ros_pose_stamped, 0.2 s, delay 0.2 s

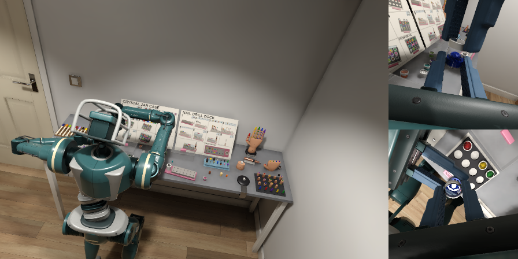R 374 67 226, 0 13 -99, 87 -49 -6, 24. L 375 68 187, 26 -97 0, -97 -26 1, 23. Base. Camera -843 -384 1369, 78 -2 -63, 10 -98 16
right_pose: {position: {x: 0.3740, y: 0.0668, z: 0.2264}, orientation: {x: -0.864, y: -0.499, z: -0.035, w: 0.056}}
right_gripper: {position: 0.0244}
left_pose: {position: {x: 0.3745, y: 0.0675, z: 0.1874}, orientation: {x: 0.563, y: -0.426, z: 0.559, w: 0.435}}
left_gripper: {position: 0.0227}
base: {forward: 0.0000, left: 0.0000, turn_left: 0.000}

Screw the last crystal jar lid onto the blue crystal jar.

right_pose: {position: {x: 0.3736, y: 0.0697, z: 0.2202}, orientation: {x: -0.866, y: -0.500, z: -0.015, w: 0.023}}
right_gripper: {position: 0.0000}
left_pose: {position: {x: 0.3746, y: 0.0673, z: 0.1874}, orientation: {x: 0.563, y: -0.426, z: 0.559, w: 0.435}}
left_gripper: {position: 0.0002}
base: {forward: 0.0000, left: -0.0001, turn_left: 0.000}
